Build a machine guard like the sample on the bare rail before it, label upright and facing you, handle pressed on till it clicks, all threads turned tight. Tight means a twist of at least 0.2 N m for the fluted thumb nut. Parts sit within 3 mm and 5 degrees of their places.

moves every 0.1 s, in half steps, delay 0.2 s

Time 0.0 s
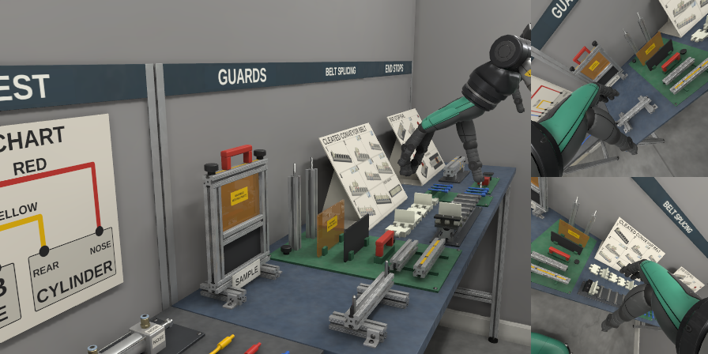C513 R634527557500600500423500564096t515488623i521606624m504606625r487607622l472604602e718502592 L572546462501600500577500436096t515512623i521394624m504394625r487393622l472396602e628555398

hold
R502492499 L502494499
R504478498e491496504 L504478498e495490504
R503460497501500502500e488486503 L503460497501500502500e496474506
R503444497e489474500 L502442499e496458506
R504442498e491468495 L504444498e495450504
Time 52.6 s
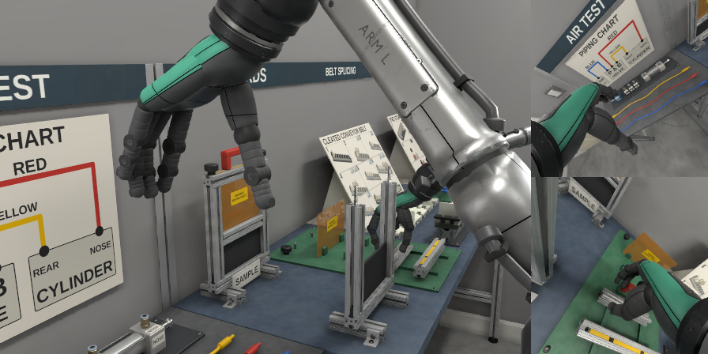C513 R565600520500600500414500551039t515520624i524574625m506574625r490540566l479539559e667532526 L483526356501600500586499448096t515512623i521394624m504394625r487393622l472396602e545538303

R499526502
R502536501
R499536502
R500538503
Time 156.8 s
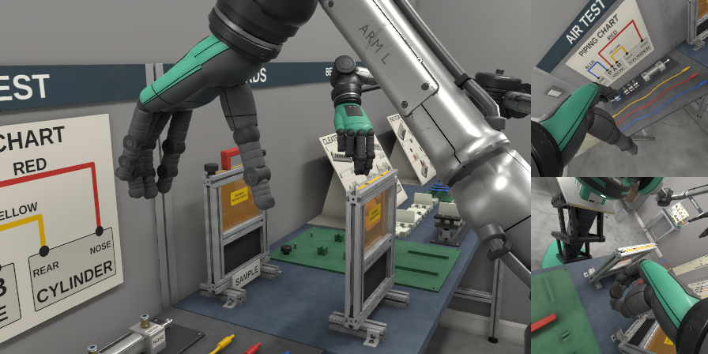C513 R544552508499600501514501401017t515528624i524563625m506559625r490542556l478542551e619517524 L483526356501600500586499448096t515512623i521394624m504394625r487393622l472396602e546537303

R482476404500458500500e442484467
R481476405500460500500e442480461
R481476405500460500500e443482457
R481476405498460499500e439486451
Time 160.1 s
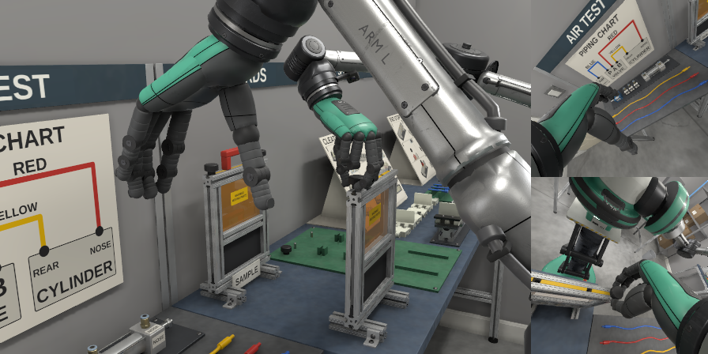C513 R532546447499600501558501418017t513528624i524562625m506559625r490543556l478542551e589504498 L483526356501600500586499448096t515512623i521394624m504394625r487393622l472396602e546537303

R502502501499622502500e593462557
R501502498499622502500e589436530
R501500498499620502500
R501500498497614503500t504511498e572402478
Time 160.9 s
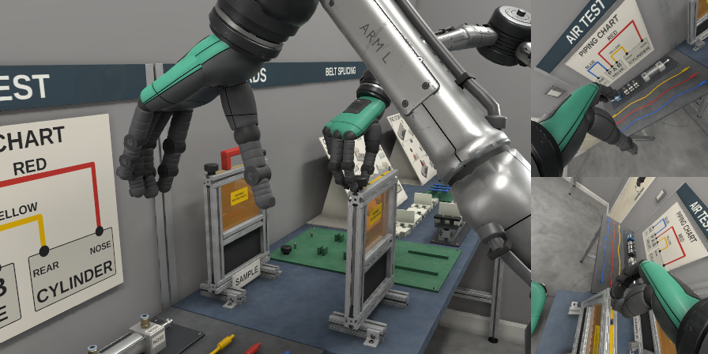C513 R532546447500600500416500445017t514528624i524562625m506559625r490543556l478542551e619484509 L483526357501600500586499448096t515512623i521394624m504394625r487393622l472396602e546537303

R500500500502614501500e495430375
R499502502502618501500e466470411
R497502500500620503500e436504449
R497502500500622503500e413530468
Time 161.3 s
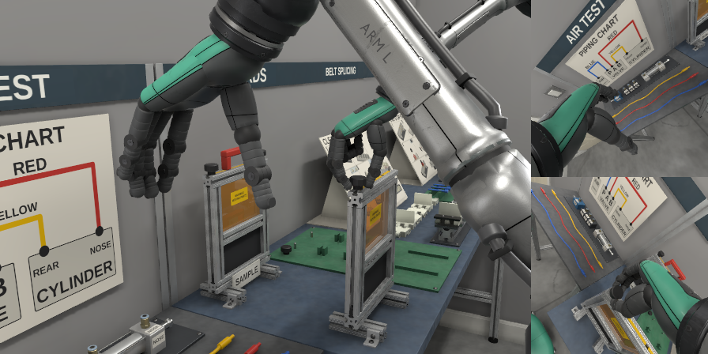C513 R532546447501600500401501515017t514528624i524562625m506558625r490543556l478542551e623464486 L483526356501600500586499448096t515512623i521394624m504394625r487393622l472396602e546537303

R498500499502622501500e398548480
R500500497503620500500e397562479
R500500497501620498500e404564472
R500500497500620500500e408578480
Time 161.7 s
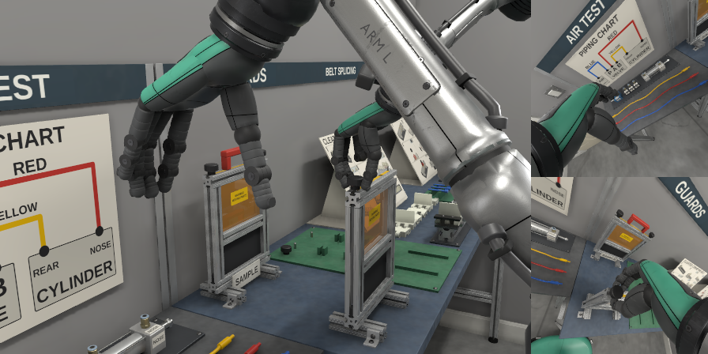C513 R532546447499600499444501583017t514528624i524563625m506559625r490543556l478542551e608468478 L483526357501600500586499448096t515512623i521394624m504394625r487393622l472396602e546537303

R501498498500620500500e413592494
R502502501501620498500e436570477
R502502501501620498500e466526447
R501500498501610498500e490490426
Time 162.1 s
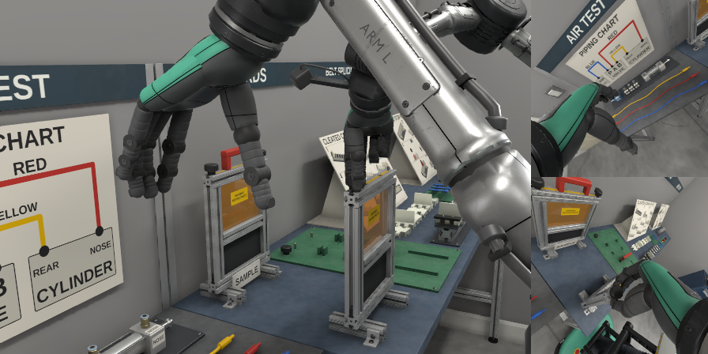C513 R532546447499600499522501598017t515529624i524563625m506559625r490543556l478542551e590483475 L483526356501600500586499448096t515512623i521394624m504394625r487393622l472396602e546537303

R503500497500588500500e502474414
R500498500500560500500e510476423
R499498502499530502500
hold
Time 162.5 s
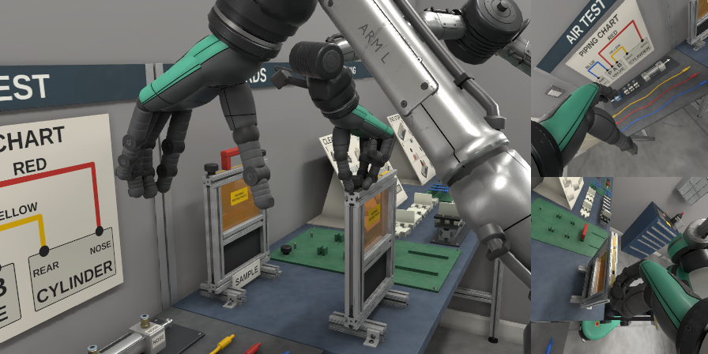C513 R532546447500600500582500557017t515529624i524563625m506559625r490543556l478542551e587484463 L483526356501600500586499448096t515512623i521394624m504394625r487393622l472396602e546537303

hold
hold
hold
R501498498t502508498m500497498
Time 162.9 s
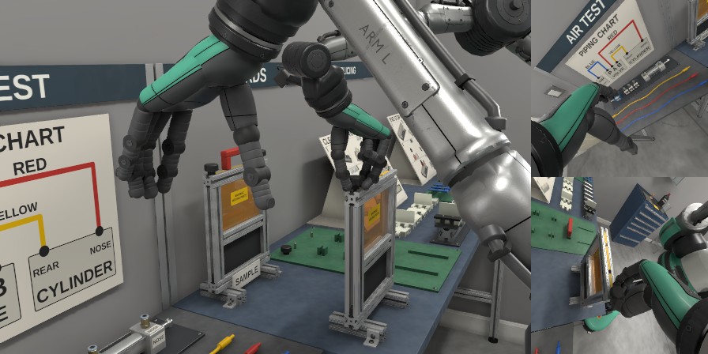C513 R532546447499600500589501545017t515529624i524563625m506559625r490543556l478542551e588483458 L483526356501600500586499448096t515512623i521394624m504394625r487393622l472396602e546537303

R500498500501496498500t501503499i500498499m500499499
R500500500501490498500t500499500i500501500m500501500
R500500500500480500500t500499500i500501500m500501500e502498507
R501500498500462500500t500498500i500502500m500502500e505496522
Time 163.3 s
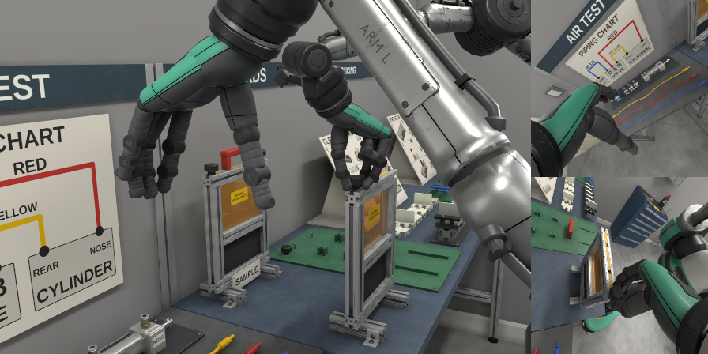C513 R532546447500600500588500547018t515528624i524564625m506559625r490543556l478542551e588483458 L483526356501600500586499448096t515512623i521394624m504394625r487393622l472396602e546537303

R502500501500440500500t500498500i500502500m500502500e505498542
R502500501500416500500t500495500i500505500m500506500r500499501l500500501e506502563
R500500500500398500500t500494500i500506500m500511500r500498503l500499504e507512585
R500498500500388500500t500497500r500499503l501497504e507522593
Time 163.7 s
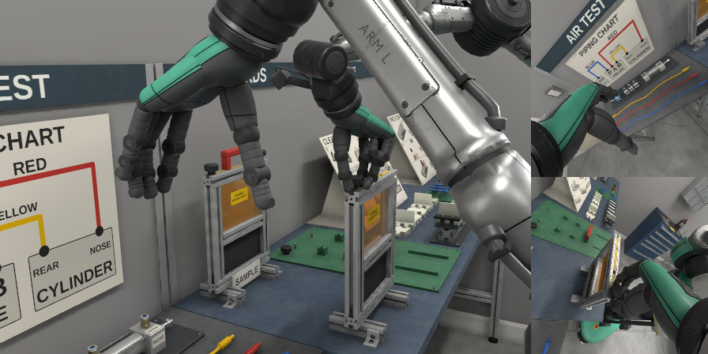C513 R532546447500600500569500572023t515526624i524567626m506562625r490543556l478542551e588482461 L483526356501600500586499448096t515512623i521394624m504394625r487393622l472396602e546537303

R499496502502388501500t500499500r500498506l501499504e528496574
R499498502502388501500r500499505e545476562
R500498500500388500500r500500504l500500502
R501500498500388500500r500500502l500500502
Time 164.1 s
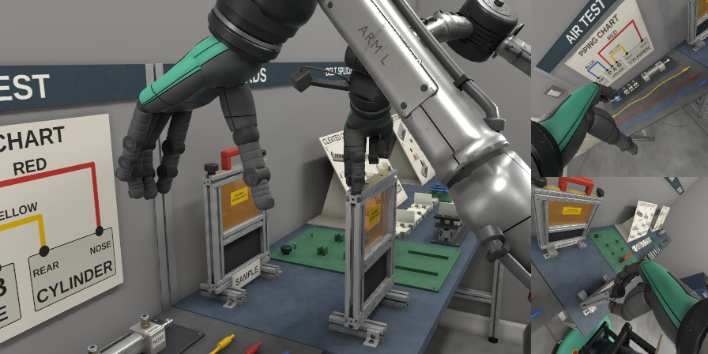C513 R532546447500600500501500600035t515522624i524572626m506572625r490541561l478540555e591484478 L483526357501600500586499448096t515512623i521394624m504394625r487393622l472396602e546537303

R502500501500388500500r500500502
R500500503500386500500l501500502
R500500503501388498500r500500502
R500502503500388497500e555550588
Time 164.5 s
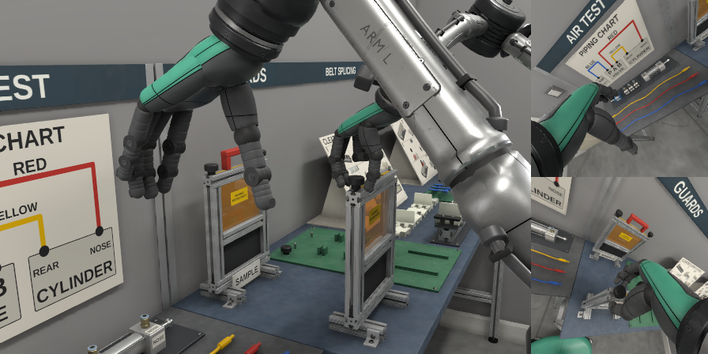C513 R532546447500600500430500571035t515522624i524572626m506572625r490541565l478540558e601482493 L483526356501600500586499448096t515512623i521394624m504394625r487393622l472396602e546537303

R500500500498388499500l500499501
R500502500498386499500
R502500501498386499500e526570554
R500502503498390499500
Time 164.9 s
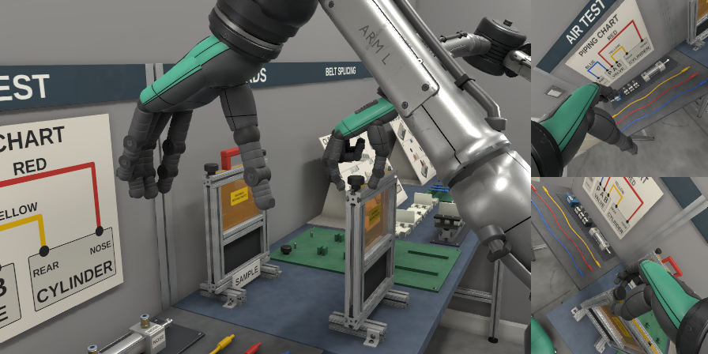C513 R532546447500600501400500501035t515522624i524572626m506572625r490540566l479539559e611492510 L483526356501600500586499448096t515512623i521394624m504394625r487393622l472396602e546537303

R499500502498392499500
R497502500498390499500
R497500500498386499500
R498500499498386499500e434546470
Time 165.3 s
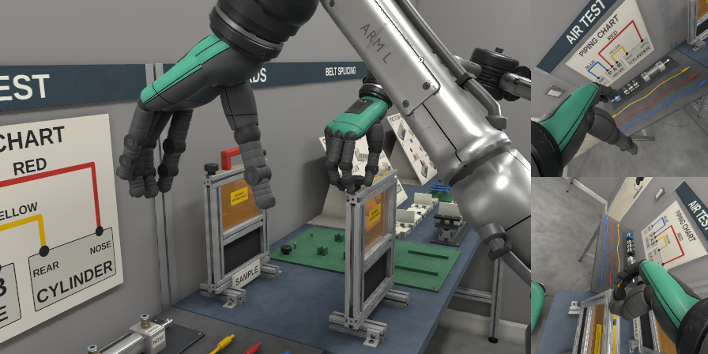C513 R532546447499600501426500432035t515522624i524572626m506572625r490540566l478539560e613506518 L483526356501600500586499448096t515512623i521394624m504394625r487393622l472396602e546537303

R500500500500384497500
R501498498500384500500
R501500498500386500500e423506430
R500500497501386498500
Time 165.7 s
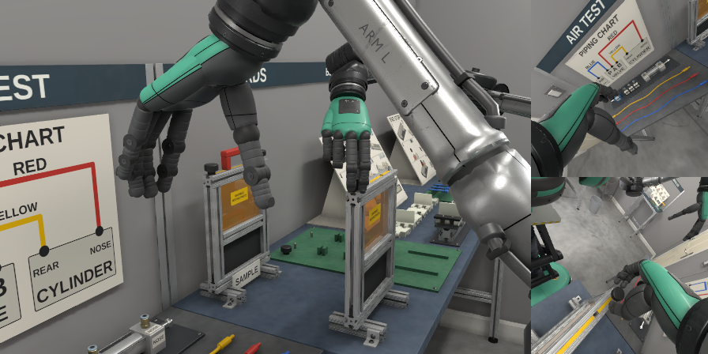C513 R532546447500600500496500400035t515522624i524572626m506572625r490540566l478539560e601516514 L483526356501600500586499448096t515512623i521394624m504394625r487393622l472396602e546537303

R500500500501388498500e432484412
R500500500501396498500e445474415
R500500500503408500500e466446424 Le500502500
R501500498504420501500e485416426
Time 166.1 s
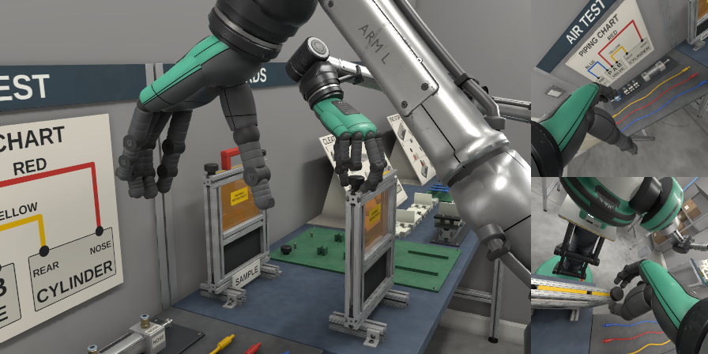C513 R532546447500600498567499425035t515522624i524572626m506572625r490540566l478539560e587517499 L483526356501600500586499448096t515512623i521394624m504394625r487393622l472396602e546537303

R504498501504436501500e503406436
R507498503502454501500e506426451
R506498502500476500500e506462474
hold
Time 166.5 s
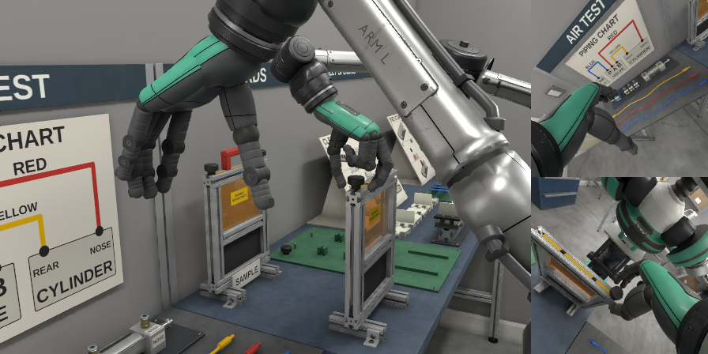C513 R532546447500600500595500468035t515522624i524572626m506572625r490540566l478539560e582503484 L483526356501600500586499448096t515512623i521394624m504394625r487393622l472396602e546537303

R500500503
hold
hold
hold
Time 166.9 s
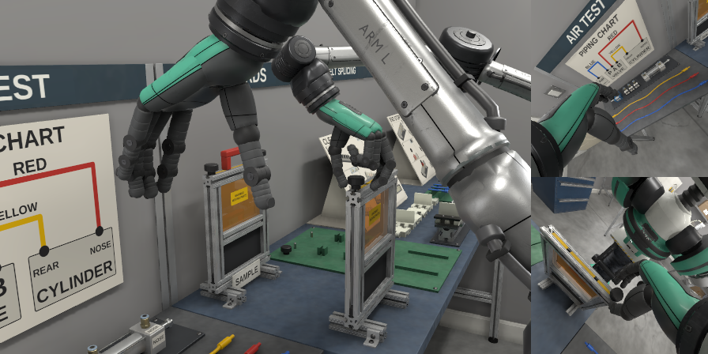C513 R533546447500600500597500474035t515522624i524572626m506572625r490540566l478539560e583498481 L483526356501600500586499448096t515512623i521394624m504394625r487393622l472396602e546537303

Rt500503500i500496500m500497500
Rt500504500i500494500m500495500
Rt500504500i500494500
Rt500504500i500494500m500495500
Rt500499500i500494500m500495500
Ri500494500m500495500
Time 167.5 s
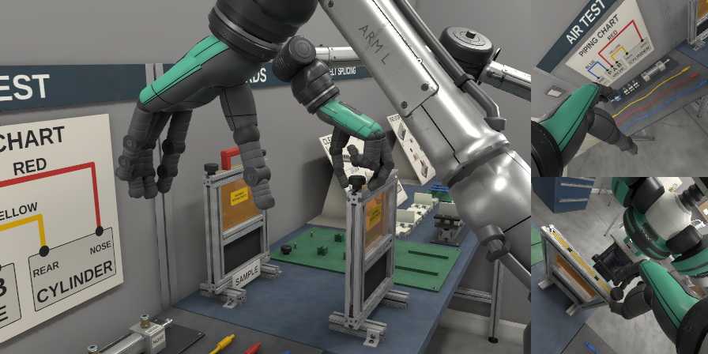C513 R533546447500600500597500474028t515525624i524567626m506568625r490540566l478539560e583498481 L483526356501600500586499448096t515512623i521394624m504394625r487393622l472396602e546537303

Ri500494500m501495500
Ri500494500m501495500
Ri499499499m500495500
Ri499500499m500495500
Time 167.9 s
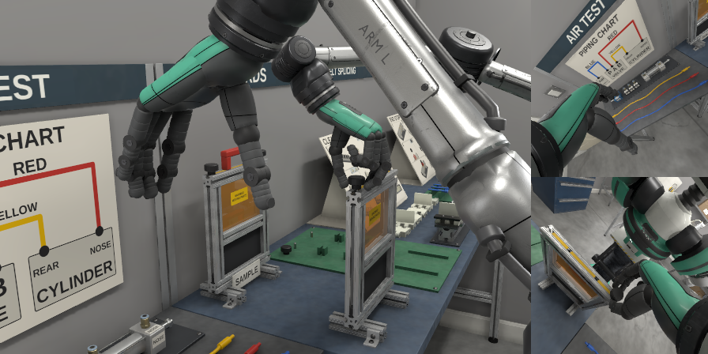C513 R533546447500600500597500474023t515523624i524560626m506562625r490540566l478539560e583498481 L483526356501600500586499448096t515512623i521394624m504394625r487393622l472396602e546537303

Rm500495500
Rt500503500i500498500m500499500
Rt500508499i500496499m499498498r500500499l501501499
Rt501513497i499495498m499496497r500500497l501500497
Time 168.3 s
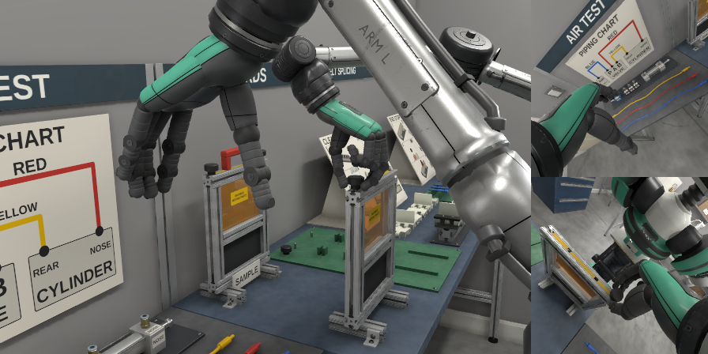C513 R533546447500600500597500474021t515522624i524560625m507557626r490540566l478539560e583498481 L483526356501600500586499448096t515512623i521394624m504394625r487393622l472396602e546537303

R500500500500502500500t501514497i499494498m500495497l501500497
R500500500500516500500t501512497r500500497l501500497e503506512
R500500500500538500500t501512498i499492498m500494498r500500497l501501497
R502500501500572500500r500500497e521518560
R502500501500598500500r500500497l500500498e534534589
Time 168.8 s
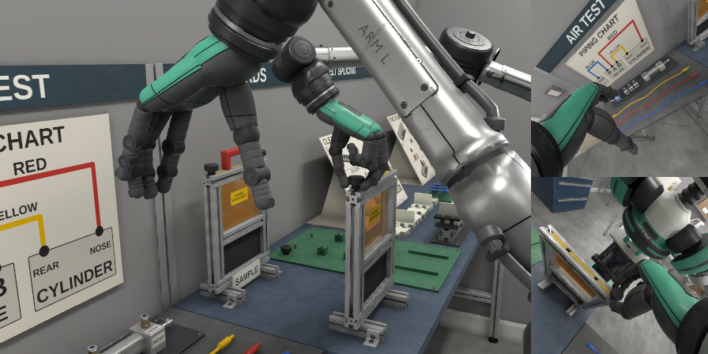C513 R533546447500600500596500471018t515525624i524559625m507557625r490540563l479539556e583498482 L483526356501600500586499448096t515512623i521394624m504394625r487393622l472396602e546537303

R502500501499612502500t503513497i498494498m499494497r500500497l500500498e551540605
R503500503499616502500e561538603
R503500503499618502500t504513497r500501497l500501498
R502500501499618502500e585490576
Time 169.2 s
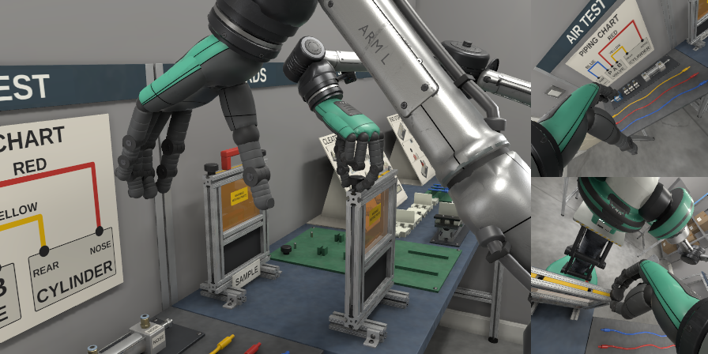C513 R533546447500600501563501422018t513524624i524558625m506556625r490540560l479540553e589504497 L483526356501600500586499448096t515512623i521394624m504394625r487393622l472396602e546537303

R503500500499618502500
R503500500499618502500e588446537
R503500500499618502500m500495498r499501499l500501499
R503500500499616502500e575404486
